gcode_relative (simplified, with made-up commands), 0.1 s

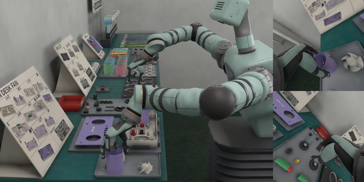R 522 -292 132, 0 0 -100, 100 0 0, 15, tips 13 20 104, 13 59 105, 5 37 62. L 561 323 66, 1 0 -100, -87 -50 0, 45, tips 13 0 104, 13 -78 105, 5 -37 62. Base. Camera 440 1458 618, 4 -96 -29, -100 -4 -1

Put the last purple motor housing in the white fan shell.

T1 G91 G1 X0.0 Y0.0 Z0.0 A0.0 B0.0 C0.0 S15.0
T2 G91 G1 X0.0 Y0.0 Z0.0 A0.0 B0.0 C0.0 S37.4
T2 M100 (thumb) 0.0 -1.0 0.0
T2 M100 (index) 0.0 1.5 0.0
